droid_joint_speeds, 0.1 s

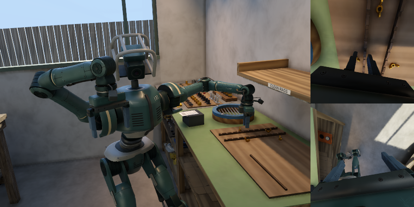R joints -14 133 38 94 -47 101 -152, 383 -322 315, 0 0 -100, 0 -100 0, 110. L joints 78 101 -77 99 -87 91 48, 310 564 55, 0 -1 -100, 76 -65 1, 30. Torso joints 320. Base. Camera 1108 -655 623, -78 56 -28, 60 80 -7

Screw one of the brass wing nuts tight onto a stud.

[0.00, 0.00, 0.00, 0.00, 0.00, 0.00, 0.00, 0.00, -0.02, -0.64, 0.16, -1.15, -0.19, 0.13, -0.41, 0.73, -0.001, 0.000, 0.000, 0.00]
